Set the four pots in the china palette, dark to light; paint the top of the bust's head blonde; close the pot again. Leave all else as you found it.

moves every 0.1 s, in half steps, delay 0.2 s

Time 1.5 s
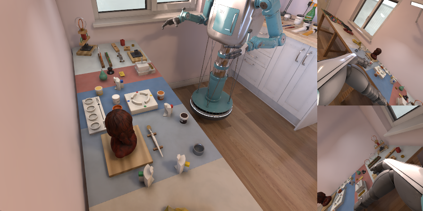C542 R527628647480519404404517523096t515488623i521606624m504606625e620634726 L615629535403519518516491598096t515512623i521394624m504394625e725630590

hold
B501501500
B504505499
B509510497
B514515496
B518520495
B521525494
B525529492
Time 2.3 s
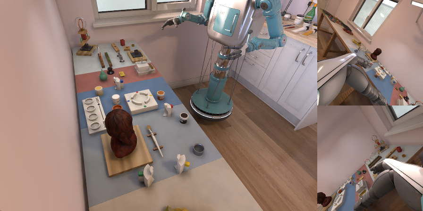C542 R527628643480518404404518524096t515488623i521606624m504606625e620634721 L614628530404519518517491598096t515512623i521394624m504394625e724630584

B529533491
B532536491
B535539490
B538543489
B540546488
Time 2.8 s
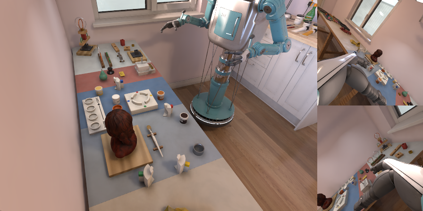C542 R524628624477519405405518527096t515488623i521606624m504606625e619634699 L607628509404519521520491598096t515512623i521394624m504394625e720630560

B542548487
B544549487
B546550487
B546552487
B547553486
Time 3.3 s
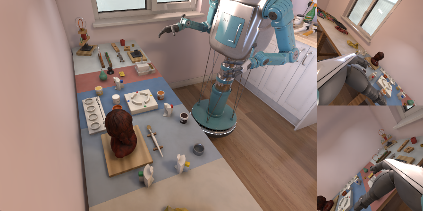C542 R519628596472518406407517531096t515488623i521606624m504606625e618634667 L597628478405519526525491596096t515512623i521394624m504394625e711630523

B547553486
B546552486
B545551487
B545550487
B543548487
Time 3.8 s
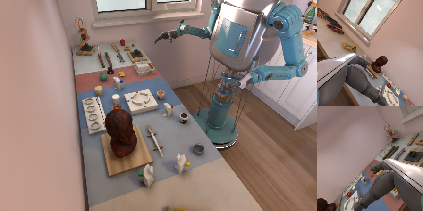C542 R511628565467519407408518536096t515488623i521606624m504606625e614634630 L582629442407519531530491595096t515512623i521394624m504394625e699630481

B541546488
B538543489
B536540490
B533537490
B530534491
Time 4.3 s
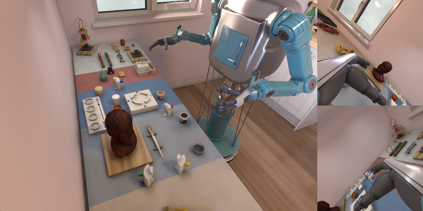C542 R502628536463519409410518540096t515488623i521606624m504606625e608634597 L568629410408519536534491593096t515512623i521394624m504394625e686630444

B526530492
B522526494
B518521495
B514516496
B510511497
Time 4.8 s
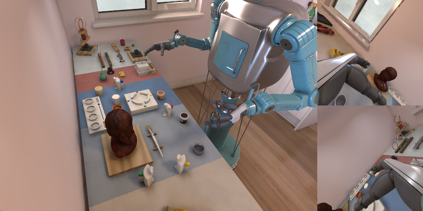C542 R496628517460519410412518543096t515488623i521606624m504606625e603634574 L557629389410519539537491592096t515512623i521394624m504394625e677630419

B506507498
hold
hold
hold
hold
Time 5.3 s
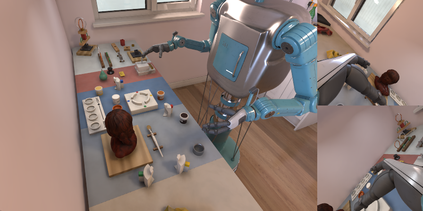C542 R494628512459519411412518544096t515488623i521606624m504606625e602634567 L554629383410519539538491592096t515512623i521394624m504394625e674630411

hold
hold
Le510490478
Le515480460
Le514478457
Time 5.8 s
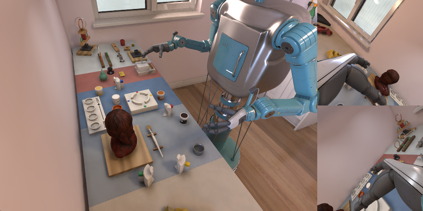C542 R494628512459519411412518544096t515488623i521606624m504606625e602634567 L554629383410519539538491592096t515512623i521394624m504394625e674630412

Le513478461
Le509480464
Re496494513 Le506484470
Re488482541
Re479470559
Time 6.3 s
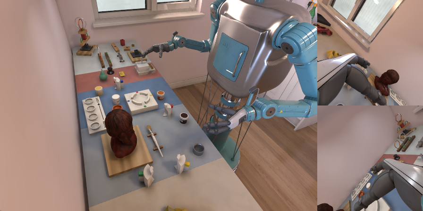C542 R494628512459519411412518544096t515488623i521606624m504606625e602634567 L554628383410519539538491592096t515512623i521394624m504394625e677624401

Re476466562
Re474466556
Re473466550
Re472464546
Re472464542
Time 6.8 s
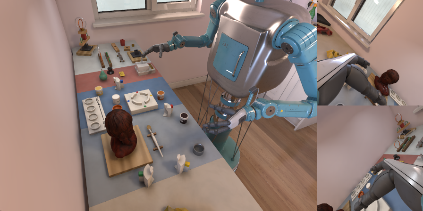C542 R494628512459519411412517544096t515488623i521606624m504606625e597627581 L554629383410519539538491592096t515512623i521394624m504394625e678623399

Re469464539
Rt500501500i500499500m500499500e469464537 Lt500499500i500501500m500501500
R509514496505504497500t500506501i500494501m500493500e485480517 L499514516497502496500t500494501i500506501m500507500
R524534489513508495500t500511501i500489501m500488500e509508492 L500534541494502489500t500488501i500511501m500512500
R539550482519512492500t500515501i500486501m500488500e529530472 L500552561489504484500t500485501i500514501m500512500
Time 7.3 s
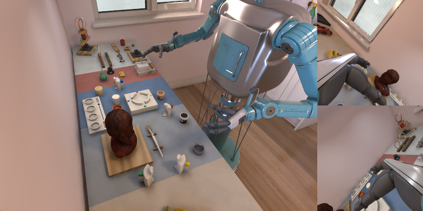C542 R494628512459519411412517544096t515488623i521605624m504606625e589617592 L554629383410519539538491592096t515512623i521395624m504394625e678623399

R546562477523514491500t500513500i500488500m500488500e539540460 L498562574486506482500t500487500i500512500m500512500
R549566472527516491500t500507501i500496500m500498500e543542449 L497568578486506480500t500493500i500504500m500503500
R549568470527516491500t500501500i500501500m500499500e543542441 L497570578486506478500t500499500i500499500m500501500
R549568470527516491500t500502500i500498500m500496500 L497568580486506478500t500499500i500502500m500504500
R549570470526514489500t501517499i500489500m500493500 L499568580485506476500t501480499i500512500m500507500
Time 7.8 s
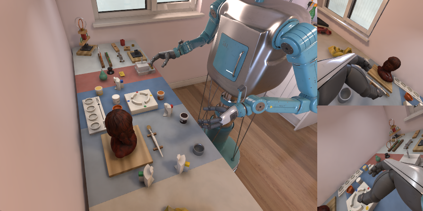C542 R504643507451537421419514557069t515506625i521588626m504590625e596624584 L554643399415535540541495591068t515494624i521412626m504410625e676628411

R547568470526514489500t502536494i499477498m500488499 L501566579485506476500t499500500i500499500m500501500e489510549
R543564471525514491500t500498500i500501500m500499500 L503562579486506478500t500503500i500499500m500501500e488508531
R533556473521512492500i500508500 L501554569488506480500e485508515
R522546477517508493500e502514459 L497544556489506484500t500503500m500501500e480510502
R509534482513506495500e489512476 L491534538491504487500e478512492
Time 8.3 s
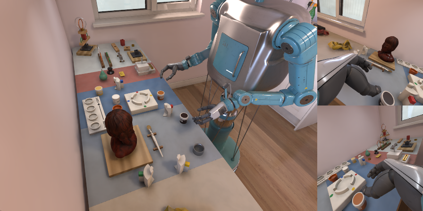C542 R516662500445559441429505570035t516528623i521575625m504582625e609633565 L554662421427557537545499590062t515490625i521413626m504413625e673632426

R500524488507504496500 L490524522494502491500e480512490
R498512492504502497500 L494512509e488506492
L499504504
hold
hold
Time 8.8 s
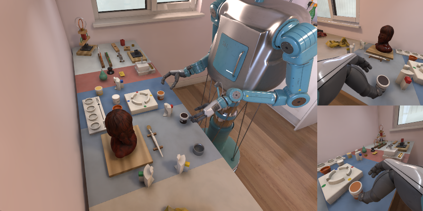C542 R519671496445567450433500574063t515508625i521586625m504586625e608636558 L553671430434567535547500588064t515493625i521414626m504414625e668634426

hold
R483516485e477510488 L480516504e477512484
R468530470e449516481 L462532512e454520474
R463534467e448516476 L456536515e449520478
R468532472e460512473 L464532513e454516483
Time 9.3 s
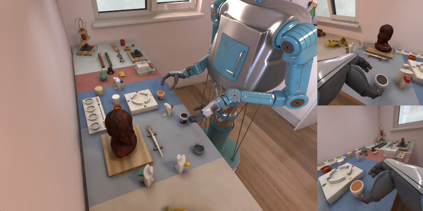C542 R517673494445567450433500574063t515508625i521586625m504586625e606637557 L550673431434567535547500588064t515493625i521414626m504414625e666635425

R475530474e461510479 L472530514e460512483
R479526478e459506488 L476526513e464510485
R486516489e473502495 L483516507
Re490500500
hold
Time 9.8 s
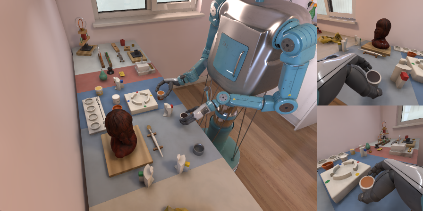C542 R509681487445567450433500574063t515508625i521586625m504586625e594640551 L541681435434567535547500588064t515493625i521414626m504414625e654639420

hold
hold
Rt500505500i500495500m500495500 Lt500496500i500504500m500505500
hold
Ri500495500m500495500 Lt500496500i500504500m500505500
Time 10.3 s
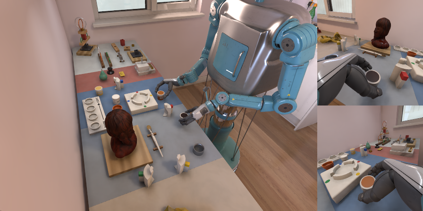C542 R509681487445567450433500574063t515508625i521586625m504586625e593640551 L541681435434567535547500588064t515493625i521414626m504414625e653639420

Rt500504500i500495500m500495500 Lt500496500i500504500m500505500
Ri500495500m500495500 Lt500496500i500505500m500505500
Rt500504500i500495500m500495500 Lt500496500i500505500m500505500
Rt500504500i500495500m500495500 Lt500496500i500505500m500505500
Rt500504500i500495500m500495500 Lt500496500i500506500m500505500
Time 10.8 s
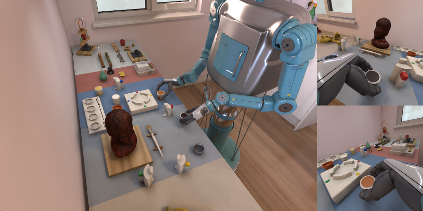C542 R509681487445567450433500574048t516514625i521577625m504578625e593640551 L541681435434567535547500588050t515486625i521421626m504422625e654639420

Rt500499500i501500500m500495500 Lt500496500i500506500m500505500
Ri500501500m500498500 Lt500501500i500501500m500505500
Rt500507499i500496499m500499499 Lt500496499i500503499m500501499
Rt500515498i499491499m500498499 Lt500489498i500506498m500501499
Rt501519497i500489498m500496499 Lt501482497i500510498m500503499
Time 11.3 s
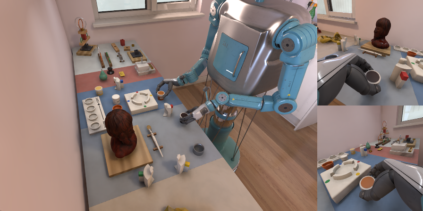C542 R509681487445567450433500574044t516514625i521575626m504573626e593640551 L541681435434567535547500588043t515485625i521426626m504428626e654639420

Rt501516497m500495499 Lt501483497i500510498m500505499
Rt501517497i500488498m500493499 Li499511498m500506498
Rt501516497m500493498
hold
hold
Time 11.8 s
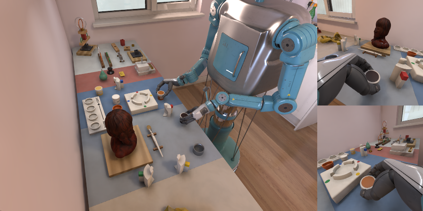C542 R509681487445567450433500574040t515518624i522574626m504573626e593640551 L541681435434567535547500588040t515482624i521427625m504428625e654639420

hold
R500478500 L500482500
R495452497500498500500 L497464496
R479436488500486500500 L488456492500504500500
R457432478500474500500e444494525 L475456485500510500500
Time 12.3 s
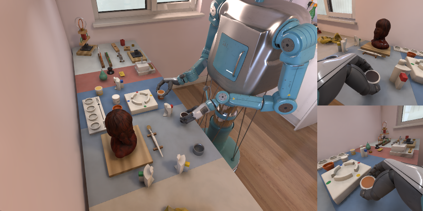C542 R509678487445567450433500574040t515518624i522573626m504572625e593640551 L541679435434567535547500588040t515482624i521427625m504428625e654639420

R435440468500466500500e415490523 L456462474500516500500
R416454457500462500500e401486513 L440468465500518500500
R405470453500462500500e394480502 L433472458500520500500
R401482454500464500500e393472497 L430474457500520500500
R401490454500464500500e396464490 L432474456500520500500
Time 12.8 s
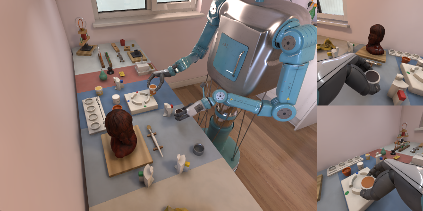C542 R494663478461567437415500553040t515518624i522573626m504572625e577638555 L530669429439567542557500582040t515482624i521427625m504428625e645639408

R401496452500464500500e397456482 L433474458500520500500
R399496453500464500500e397448473 L433474458500520500500
R399494453498466500500e397438465 L433474458502520500500
R406490455498468500500 L437476459502518500500
R412490458500470500500 L444478462500518500500
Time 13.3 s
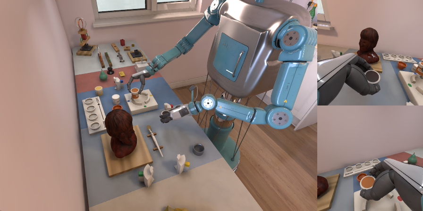C542 R468661464484567428402500522040t515518624i522573626m504572625e549628551 L512662418448567553572500570040t515482624i521427625m504428625e626632389

R426488466500476500500 L456482472500514500500
R442488477500484500500 L468486480500510500500
R458490484500490500500e469456447 L477490486500508500500
R474492491500494502500e487480464 L488494490
hold
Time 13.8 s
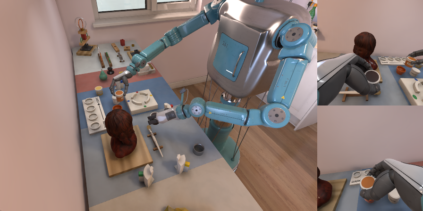C542 R449658455500567426400500500040t515518624i522573626m504572625e527608538 L500657410456567560581500559040t515482624i521427625m504428625e612621378

hold
L500498502
hold
hold
hold
R500498500
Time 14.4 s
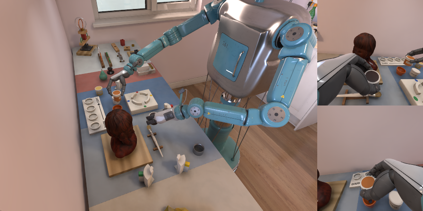C542 R447657454501567426400500498040t515518624i522573626m504572625e525606533 L499657410457567560581500558040t515482624i521427625m504428625e610620377

hold
Re497506507 Le499502494
Rt502517497i498489498m501494499 L500498500
Re496514513 Le500512492
R500496500e495518517 Le500516492
Re494522520 Le500520490
Re493520518 Le498518490
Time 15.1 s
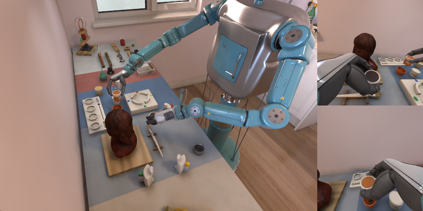C542 R447657454501567426400500498040t516518624i521573626m504572626e525607535 L499657410457567560581500558040t515482624i521427625m504428625e610621376

Re493524518 Le498520488
Re491526518 Le498522488
R500498500e491528518 L500498500e497526486
Re489530518 Le495528487
Re489532518 Le495530485
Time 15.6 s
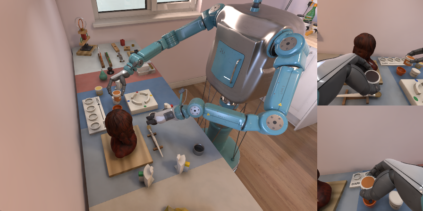C542 R447657454501567426400500498040t516518625i520573626m504572626e523614539 L499657409457567560581500559040t515482624i521427625m504428625e609626373

Re487532519 Le493530485
Re487532517 Le491530485
Re487532515 Le491530485
Re486532513 Le491530485
Re486532513 L500498500e489530486
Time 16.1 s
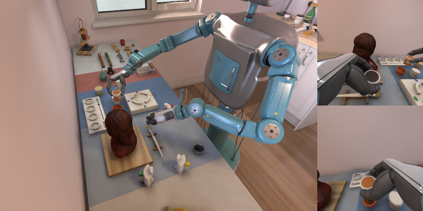C542 R447657454501567426400500498040t516518625i520573626m504572626e520622544 L499656410457567560581500558040t515482624i521427625m504428625e608635369

Re486532511 Le487530486
Re486530511 Le487530486
Re486528511 Le487530486
Re485528509 Le485530487
Re485530509 Le485528487
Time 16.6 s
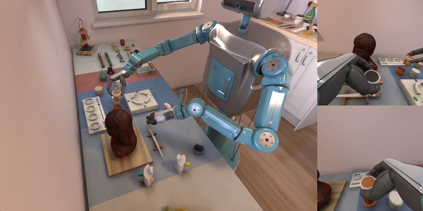C542 R447657454501567426400500498040t516518625i520573626m504572626e516631547 L499656410457567560581500559040t515482624i521427625m504428625e604643365

Re485528507 Le483528487
Re483528507 Le483528487
Re483528505 Le481528487
Rt500517497i500488497e483528505 Le481528487
Re482528503 Le479528488
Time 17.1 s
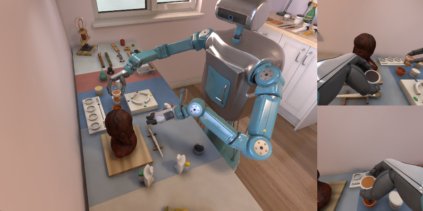C542 R447657454501567426400500498040t516518625i520573626m504572626e512639549 L499656410457567560581500559040t515482624i521427625m504428625e600651362

Re482528503 Le479528488
R500500500e482528503 Le477528488
Re482528502 L500500500e477528488
Re482528502 Le475526489
R500500500e484522501 Le480522490
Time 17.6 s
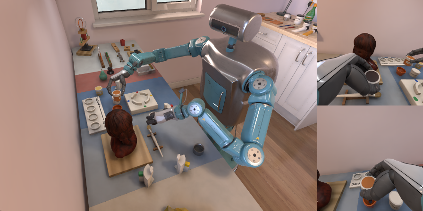C542 R447657454501567426400500498040t515518625i521573625m504572626e507647550 L499656410457567560581500559040t515482624i521427625m504428625e594658359

Re488518500 L500502500e482518491
Re490514500 Le487514494
R500502500e492512500 Le489512496
R500502500e494510499
Re496508499
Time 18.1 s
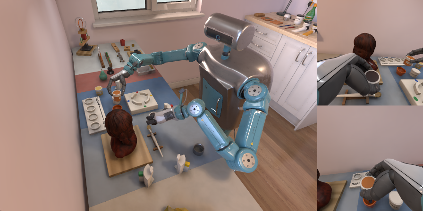C542 R447657454501567426400500498040t515518625i521573625m504572626e503653550 L499656409456567560581500559040t515482624i521427625m504428625e589664356

hold
hold
hold
Rt502517497m500494498
hold
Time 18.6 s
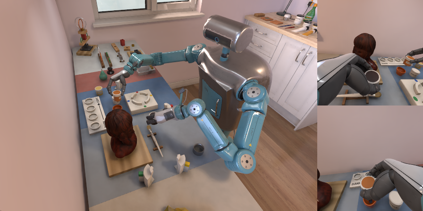C542 R447657454501567426400500498040t515518625i521573625m504572626e502654550 L499656410457567560581500558040t515482624i521427625m504428625e587665356

hold
hold
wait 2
R471508487
R441514471
R422520458
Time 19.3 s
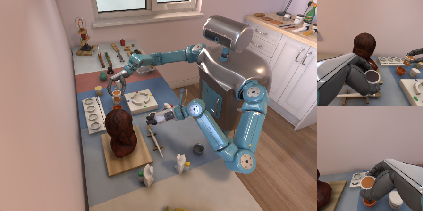C542 R447657454501567426400500498040t515517625i521573625m504572625e502654550 L499657410457567560581500558040t515482624i521427625m504428625e587665356

R413524454500500500500
R410526455500500500500
R414526458
R426524466
R440520473500500500500
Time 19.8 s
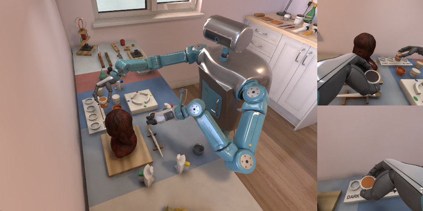C542 R426663444502567426400501497040t515517625i521573625m504572625e498652531 L499657410457567560581500559040t515482624i521427625m504428625e587665356

R460520483
R480518492
R491512498
hold
hold
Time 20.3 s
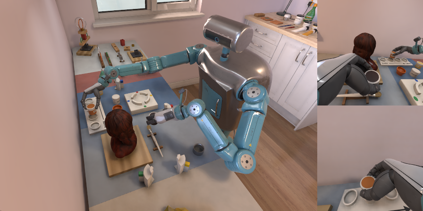C542 R413669437503567426400501496040t515517625i521573625m504572625e498644512 L499657410457567560581500559040t515482624i521427625m504428625e587665356

hold
hold
R499514496502500502500
R498528492504500501500e502504487
R499530494
R498522498
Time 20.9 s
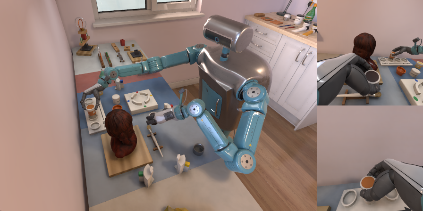C542 R413670437502568426400500497040t515517625i521573625m504572625e498644511 L499657410457567560581500558040t515482624i521427625m504428625e587665356

R500518500
R502518500
R502512500
R500504500
hold
